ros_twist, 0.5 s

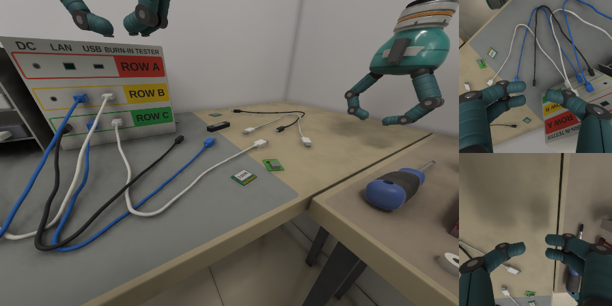R 489 -293 50, -5 5 -100, -88 -47 2, 28, tips 0 -23 130, 12 22 131, -12 22 131. L 419 127 178, 9 -2 -100, 15 99 -1, 27, tips 0 23 130, 12 -21 131, -12 -21 130. Base. Head 0 29. Camera 188 0 143, 88 0 -48, 0 -100 0

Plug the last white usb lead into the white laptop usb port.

right_twist: {linear: {x: -0.001, y: 0.020, z: 0.030}, angular: {x: 0.00, y: 0.00, z: -0.79}}
right_gripper: {position: 0.027}
right_thumb: {thumb_x: 0.000, thumb_y: 0.000, thumb_z: 0.000}
right_index: {index_x: 0.000, index_y: 0.000, index_z: 0.000}
right_middle: {middle_x: 0.000, middle_y: 0.000, middle_z: 0.000}
left_twist: {linear: {x: 0.044, y: -0.053, z: -0.030}, angular: {x: 0.00, y: 0.00, z: 0.78}}
left_gripper: {position: 0.027}
left_thumb: {thumb_x: 0.000, thumb_y: 0.000, thumb_z: 0.000}
left_index: {index_x: 0.000, index_y: 0.000, index_z: 0.000}
left_middle: {middle_x: 0.000, middle_y: 0.000, middle_z: 0.000}
cmd_vel: {linear: {x: 0.000, y: 0.000}, angular: {z: 0.000}}
head: {pan: 0.00, tilt: 0.00}
